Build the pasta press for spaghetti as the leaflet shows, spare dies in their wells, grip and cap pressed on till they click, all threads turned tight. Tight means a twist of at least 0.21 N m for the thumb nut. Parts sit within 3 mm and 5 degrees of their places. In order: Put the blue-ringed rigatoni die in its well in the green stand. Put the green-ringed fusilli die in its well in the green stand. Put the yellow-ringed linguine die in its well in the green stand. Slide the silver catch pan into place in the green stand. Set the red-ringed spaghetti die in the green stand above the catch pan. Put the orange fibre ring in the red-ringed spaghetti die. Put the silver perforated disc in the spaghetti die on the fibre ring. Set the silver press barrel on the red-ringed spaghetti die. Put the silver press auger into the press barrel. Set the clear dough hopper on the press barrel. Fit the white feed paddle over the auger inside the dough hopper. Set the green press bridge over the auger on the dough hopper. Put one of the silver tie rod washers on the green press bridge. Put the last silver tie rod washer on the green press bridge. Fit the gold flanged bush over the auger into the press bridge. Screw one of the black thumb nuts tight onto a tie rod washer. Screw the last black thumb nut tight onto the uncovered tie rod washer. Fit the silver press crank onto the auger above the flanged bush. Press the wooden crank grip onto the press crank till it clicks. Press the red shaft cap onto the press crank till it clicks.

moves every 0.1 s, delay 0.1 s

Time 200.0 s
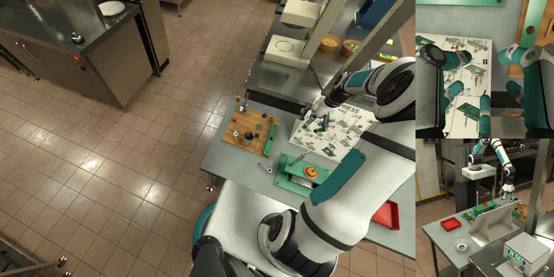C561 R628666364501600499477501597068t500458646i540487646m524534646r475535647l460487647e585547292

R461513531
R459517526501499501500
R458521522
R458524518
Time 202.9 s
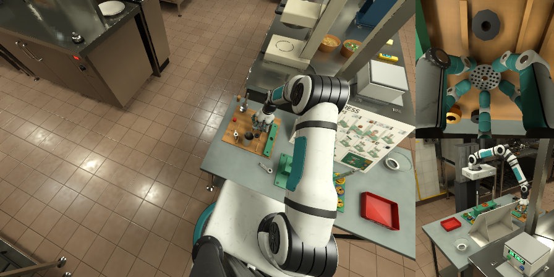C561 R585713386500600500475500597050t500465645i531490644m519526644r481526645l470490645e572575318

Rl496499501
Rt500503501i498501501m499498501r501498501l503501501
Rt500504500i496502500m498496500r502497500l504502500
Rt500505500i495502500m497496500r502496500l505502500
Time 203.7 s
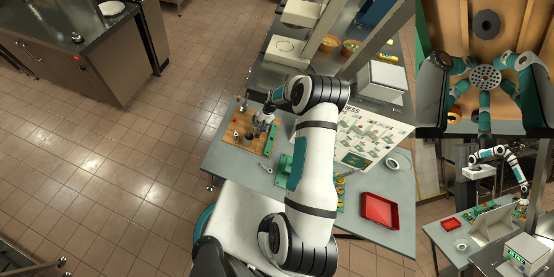C561 R585713386500600500475500597047t500469647i530490647m519526647r481525647l470491647e572575318

Rt500500499i499500500m499500500r501498500l501500500
Rt500503498i495502497m497495497r503496498l506501497
Rt500507496i490503495m494491495r506492495l510503495
Rt500510496i487504494m492489494r508490494l513504494
Rt500509497
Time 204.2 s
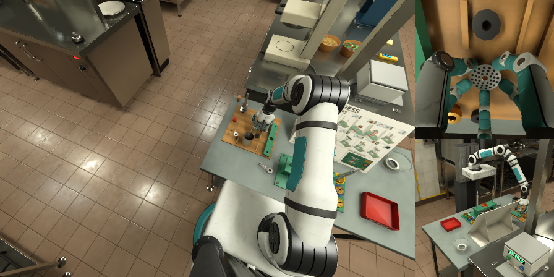C561 R585713386500600500475500597042t500471646i528491646m517524646r483523646l473491646e572575318

R500494498
R501485498
R506474496t500504498i493503497m496494497r504495497l507503497
R514466490t500502499i492503497m495494498r504495498l508503497
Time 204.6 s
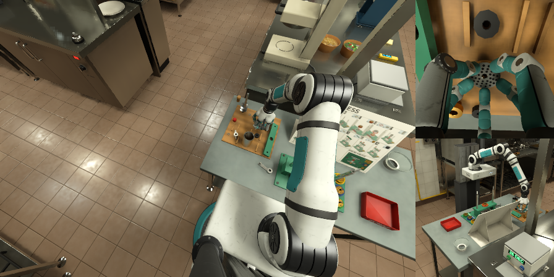C561 R585709386500600500475500597033t500476644i525491645m515520645r485520644l476492645e572573317

R523460484t500503499i491504496m495493497r505494497l509503496
R529460479
R531461476
R531463473499501500500
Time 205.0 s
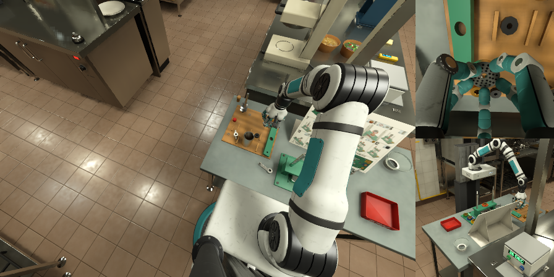C561 R597691377500600500475500597030t500479643i525490645m515519645r486519645l476491646e576557307

R531464471
R531466469500501500500
R530467467
R529468465
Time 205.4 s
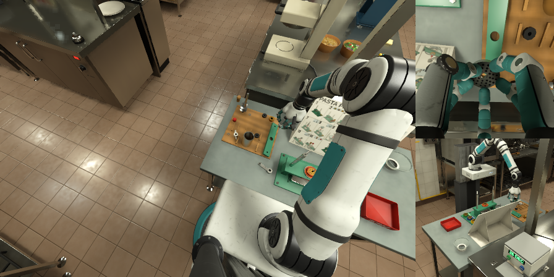C561 R608678366500600501476499597030t500479643i525490645m515519645r486519645l476491646e579548297

R527469462499501500500
R526471460
R524474458
R521476455
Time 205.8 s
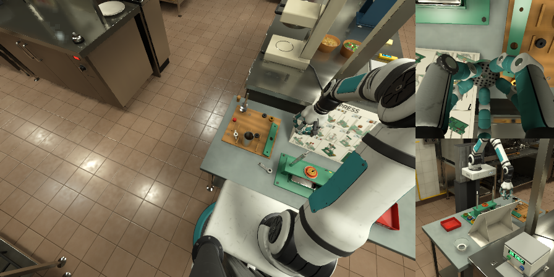C561 R619665350500600500477500597030t500479643i525490645m515519645r486519645l476491646e580538284

R519480452499501500500
R517484450
R514491449500501499500
R511500448500501499500
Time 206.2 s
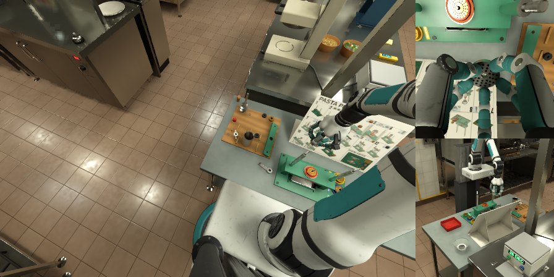C561 R627658330500600500478500598030t500479643i525490645m515519645r486519645l476491646e579531269

R508513450499501500500
R505527457
R503535469
R501537481
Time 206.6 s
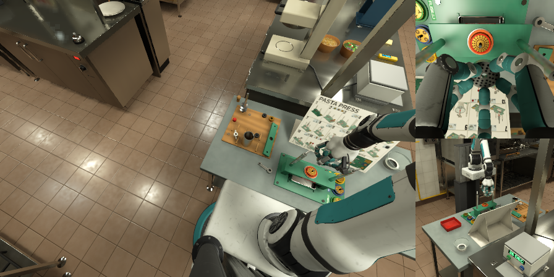C561 R629666311500600500479500598030t500479643i525490645m515519645r486519645l476491646e579528262

R500531490
R499523495
R500514498
R500507499
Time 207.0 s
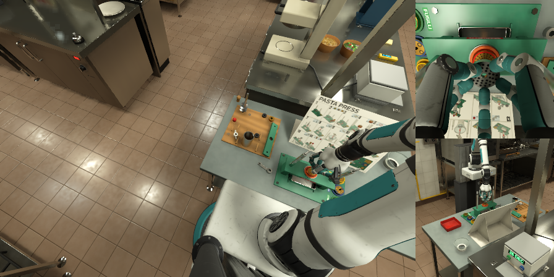C561 R629679307500600500479500598030t500479643i525490645m515519645r486519645l476491646e586533267

hold
hold
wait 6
R500500499
R499503500498501500500
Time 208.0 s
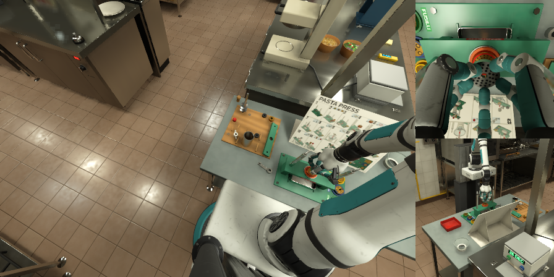C561 R629680307500600500479500598030t500479643i525490645m515519645r486519645l476491646e587533268

R499506501497501500500
R500506501
R500506500499500500500
R499507499
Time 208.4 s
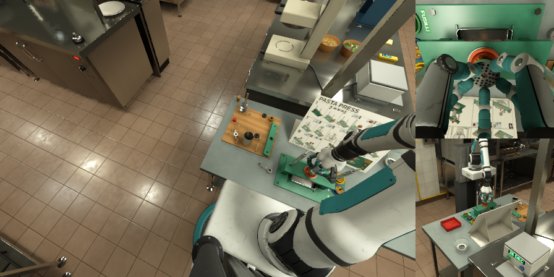C561 R629682307500600497480503598030t500479643i525490645m515519645r486519645l476491646e588534270

R499508498
R500509498
R500508499
R500505499
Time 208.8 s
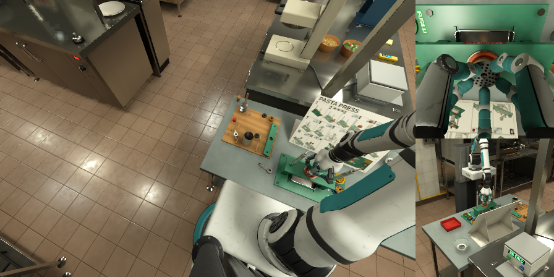C561 R629686307500600496480504598029t500479643i525491646m515519645r486519645l476491646e590536272

hold
Rr504495497
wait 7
Rt500499500i492504496m495496497r503496497l508504496
Rt500492502i500501499m500503500r498503500l499501499
Rt500482503i511498501m507512501r492512502l488497501
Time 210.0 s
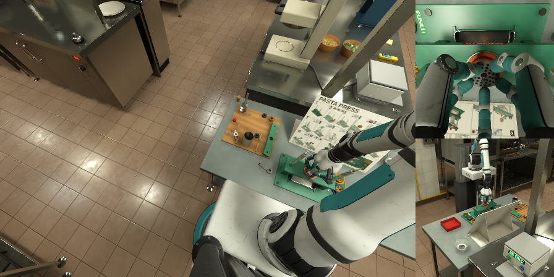C561 R629687307500600496480504598031t500477644i525491645m515519645r486519644l476491645e591537273

Rt500479503i517496501m511516502r489516502l482495501
Rm510514502r490514502
hold
Rt500497500
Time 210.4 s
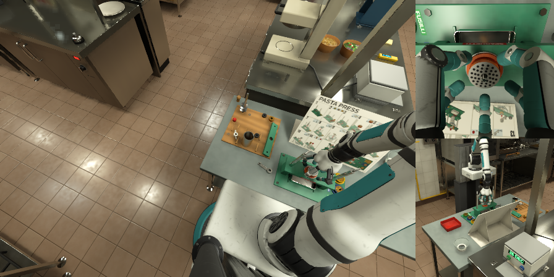C561 R629687307500600496480504598069t500457647i541487646m525534647r475534646l459487646e591537273

Ri501499500
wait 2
R500495499
R500486499
R499474499
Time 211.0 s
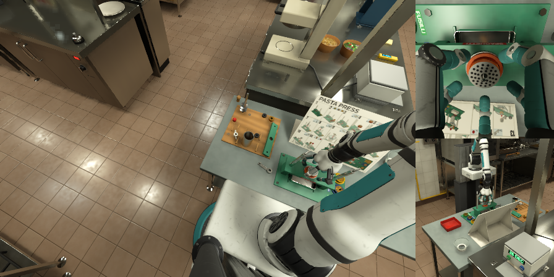C561 R629685307500600496480504598072t500456647i542486646m526535647r474535647l458486646e590536271

R499463499
R498455500
R496450502
R493449505
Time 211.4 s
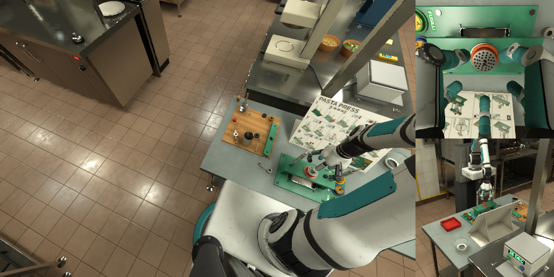C561 R629672307500600497480503598072t500456647i542486646m526535647r474535647l458486646e582530265

R489450507
R484453511
R477458517
R470467522501500500500
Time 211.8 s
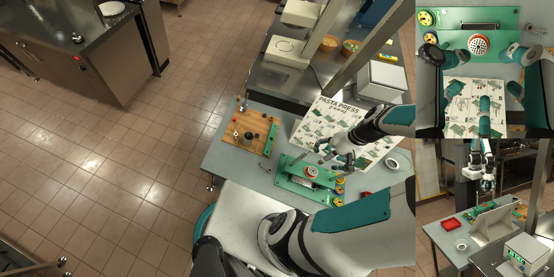C561 R624650311500600497480503598072t500456647i542486646m526535647r474535647l458486646e570525254

R463480526
R460492528
R459503530
R460512530501500501500
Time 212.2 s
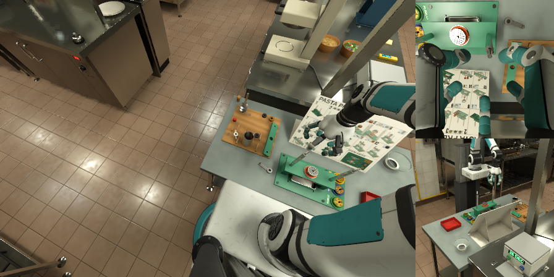C561 R610641322501600497480503598072t500456647i542486646m526535647r474535647l458486646e563524251

R461519528
R462523527
R464527526502500501500
R465530525
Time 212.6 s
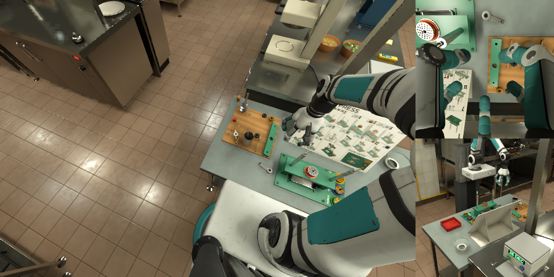C561 R591649336501600497480503598072t500456647i542486646m526535647r474535647l458486646e564526262

R466532524
R467533523
R469535522
R470536521
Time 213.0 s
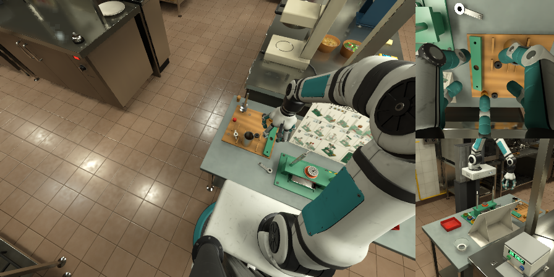C561 R578661346501600498480502598072t500456647i542486646m526535647r474535647l458486646e563529273

R472538520502500501500
R474538518
R478537515
R483533511
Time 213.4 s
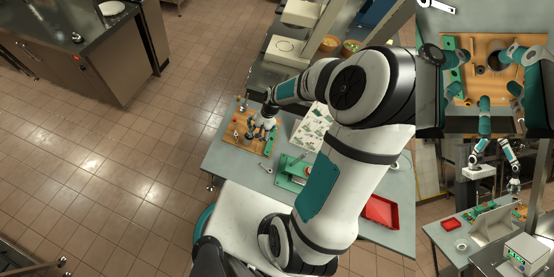C561 R564679356500600499480501598072t500456647i542486646m526535647r474535647l458486646e560540292

R490526507
R495517503
R499507500
R500501499
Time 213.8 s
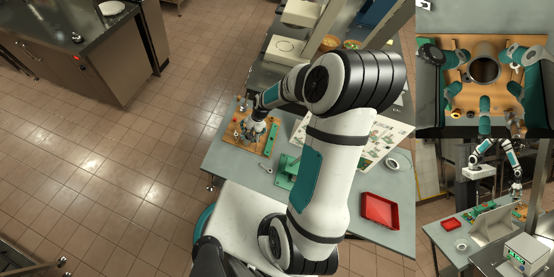C561 R560689359500600499480501598072t500456647i542486646m526535647r474535647l458486646e558545298

hold
hold
R501508498
R502517498
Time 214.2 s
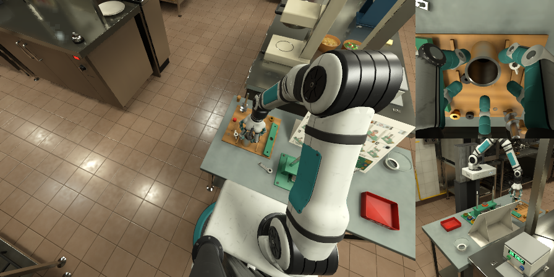C561 R560691359500600500480500598072t500456647i542486646m526535647r474535647l458486646e559546299

R502522499
R501522499
R501518499
R501512499
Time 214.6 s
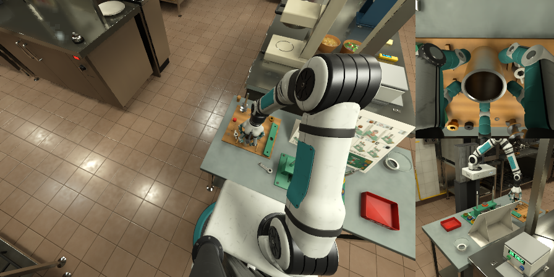C561 R561700359500600500480500598072t500456647i542486646m526535647r474535647l458486646e559551304

hold
R500500498
hold
hold
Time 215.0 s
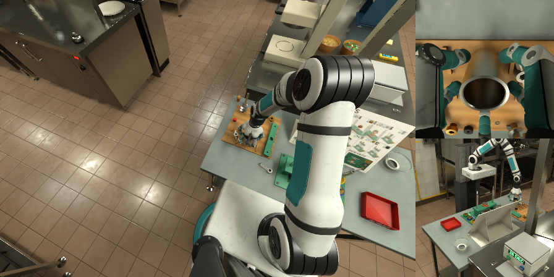C561 R561702359500600500480500598072t500456647i542486646m526535647r474535647l458486646e559552305

Rt500502500i499501500m499498500r501499500l501501500
Rt500505500i496502500m497496500r503496500l504502500
Rt500505500m497496500
Rt500505500i496501500m497496500r503496500l504501500
Rt500505500i496501500m497496500r503496500l504501500
Rt500505500i496501500m497496500r503496500l504501500
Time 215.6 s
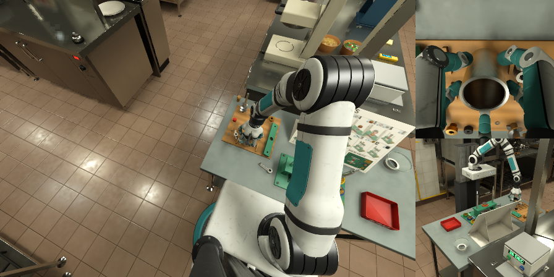C561 R561702359500600500480500598062t500461647i538488646m523531647r477532647l462488646e559552305

Rt500505500i496501500m497496500r503496500l504501500
Rt500500499i496501500m499498500r500499500l504501500
Rt500500499i496501500m500500499l501500500
Rt500502499i499500500m498498499r502498499l501500500
Rt500509498i492503497m493490496r507490496l509503497
Rt500515495i483506493m488483492r512484492l518506493
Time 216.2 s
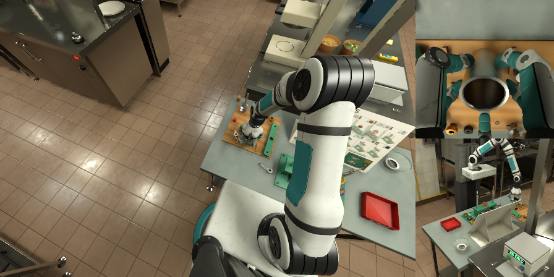C561 R561702359500600500480500598054t500465646i533489646m521528647r479529647l466489647e559552305

R501498499t500518493i478507489m485480489r515480489l523508489
R501490499i479507490l522507490
R502479499
R510467498
R519458496
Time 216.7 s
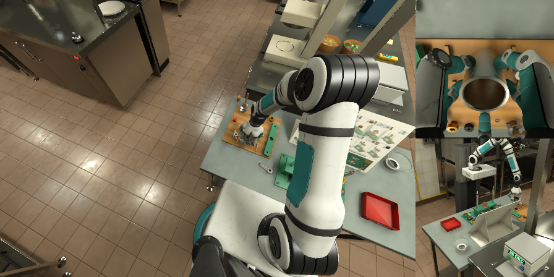C561 R561697358500600500480500598053t500466646i532490646m520527646r479528646l467489646e560547301

R528456495
R533457493
R536460491
R537461489
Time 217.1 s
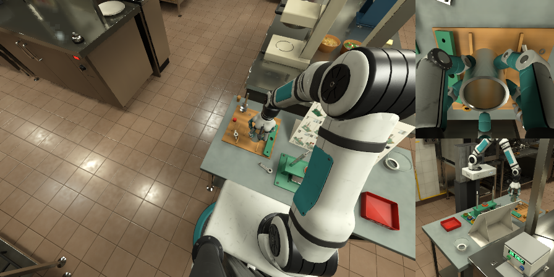C561 R571681357500600500480500598053t500466646i532490646m520527646r479528646l467489646e563540292

R538463486
R539464484
R539465482
R538466480
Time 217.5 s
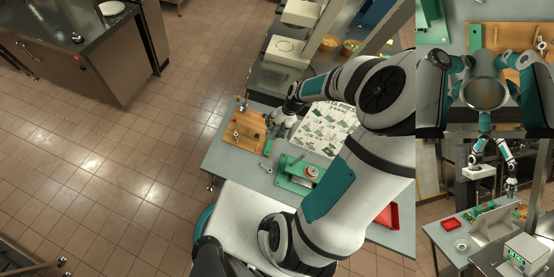C561 R590664350499600500480500598053t500466646i532490646m520527646r479528646l467489646e568532277

R538468476
R538470473
R537473470
R536475467
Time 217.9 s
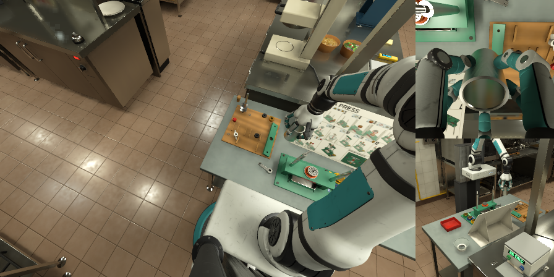C561 R605651340499600500480500598053t500466646i532490646m520527646r479528646l467489646e570527265

R534480463
R533485460
R531495457
R528505456
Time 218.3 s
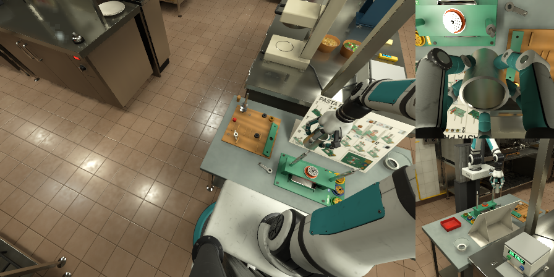C561 R620645324499600500480499598053t500466646i532490646m520527646r479528646l467489646e569525256

R522519460
R517531467
R510536478
R505533488
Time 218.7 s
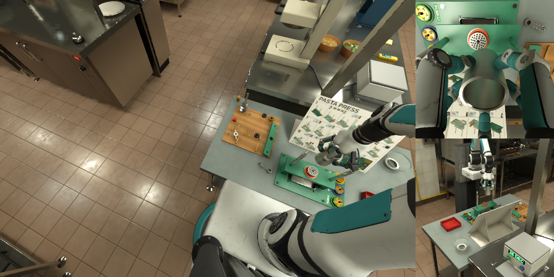C561 R628653310499600500480499598053t500466646i532490646m520527646r479528646l467489646e572525255

R501525495
R500517497m484481490r515481490l521508490
R500509499
R500503499
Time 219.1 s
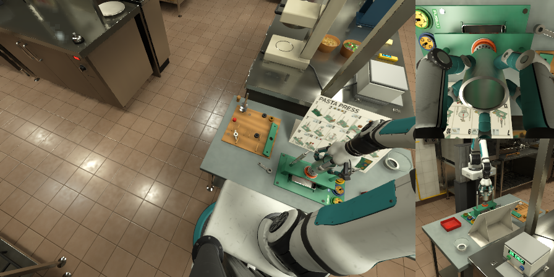C561 R629666307500600500480500598053t500466646i532490646m520528646r479528646l467489646e578528260

hold
hold
R500507499
R500516498
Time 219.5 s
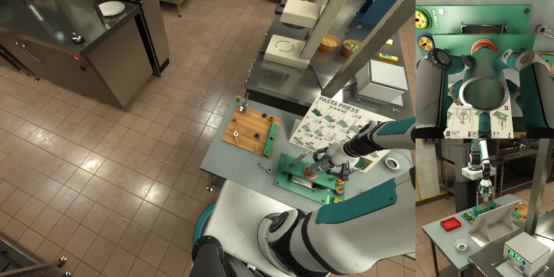C561 R629667307500600500480500598053t500466646i532490646m520528647r479528646l467489646e580529261

R500518498
R500514499
R499510499
R499507499
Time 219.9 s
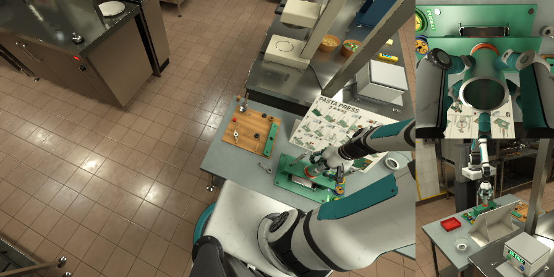C561 R629674306500600500480500598053t500466646i532490646m520528647r479528646l467489646e583531264

R499508499
R500509499
R500505499
hold
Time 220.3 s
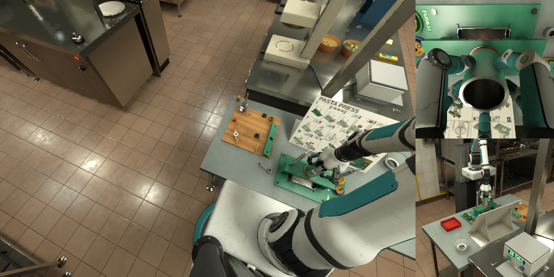C561 R629679306500600500480500598053t500466646i532490646m520528647r479528646l467489646e586533267

hold
R500500499t500512495i484505493m488486492r512486493l517506493
Rt500504499i494502498m496495498r504495498l506502498
Rt500499500i501500500m500500501r499500500l499500500
Rm500501500
Rt500499500r500501500
Ri501500500m500500499r500501500l499500500
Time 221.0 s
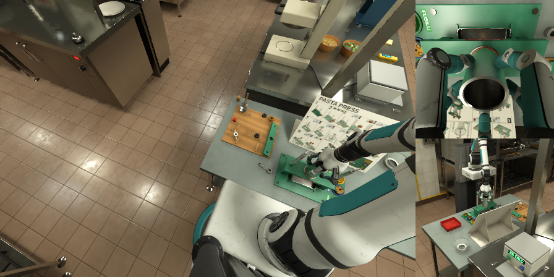C561 R629679307500600500480500598057t500464646i534489646m521530647r478530647l465489646e586533267

Rt500497500i502499500m501502500r499502500l498499500
Rt500493500i506498500m504506500r496505500l494498500
Ri506498500m504506500
Rt500496500m503504500r498503500l497499500
R500498499t500499500m501501500
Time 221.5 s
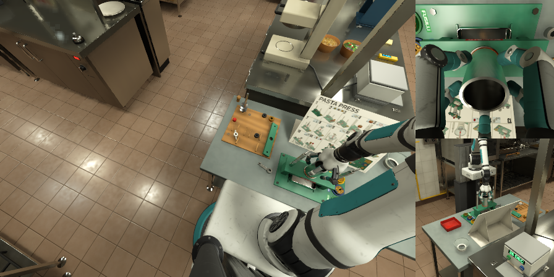C561 R629679307500600500480500598069t500458647i539488646m525534647r475534647l460487646e586533267

R500489499
R500479499
R500473501
R501472507
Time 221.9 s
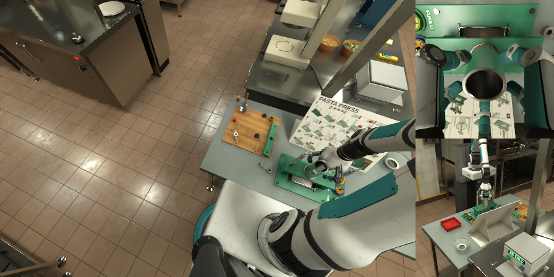C561 R629673307500600500480500598070t500457647i540487646m525535647r475535647l460487646e584531265

R502475522
R504479536
R504484545
R502487549
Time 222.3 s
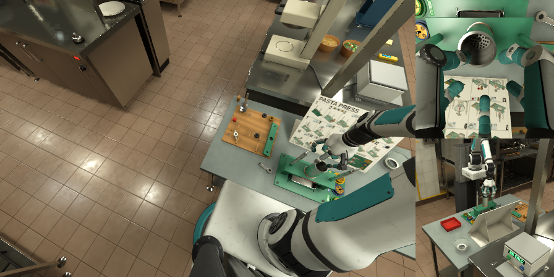C561 R631663321500600500480500598070t500457647i540487646m525535647r475535647l460487646e580530266

R499490551
R498491551
R495492551
R492493550
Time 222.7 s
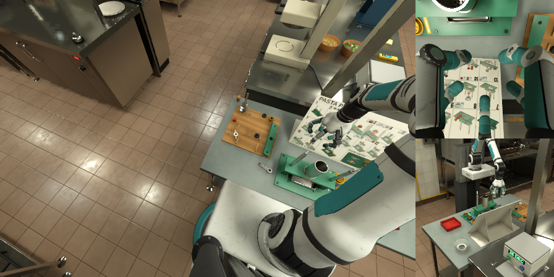C561 R631659340500600499480501598070t500457647i540487646m525535647r475535647l460487646e582534274

R489495549
R487496549
R483496548
R480497547
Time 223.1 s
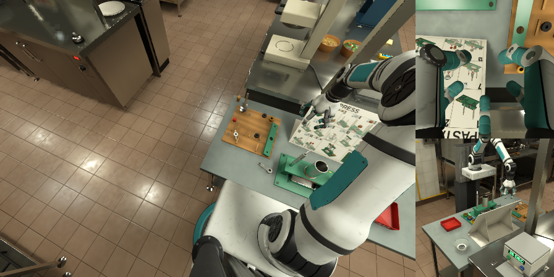C561 R625657364500600499480501598070t500457647i540487646m525535647r475535647l460487646e583542288

R476498545
R473499543
R470499541
R468500539
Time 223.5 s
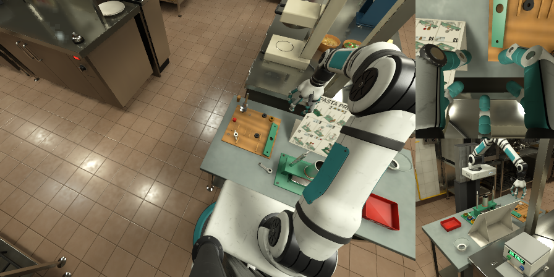C561 R615657382500600499480501598070t500457647i540487646m525535647r475535647l460487646e581548296

R465501536
R462502534
R460503531
R459504529
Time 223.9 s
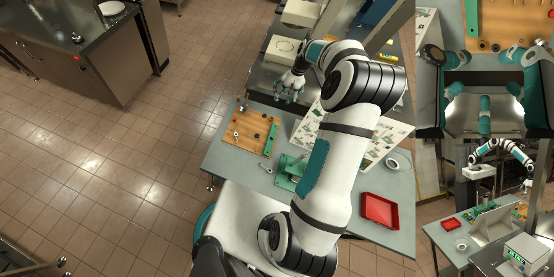C561 R598658400500600499480501598070t500457647i540487646m525535647r475535647l460487646e574558308

R457505527
R456506525
R455508522
R455510519
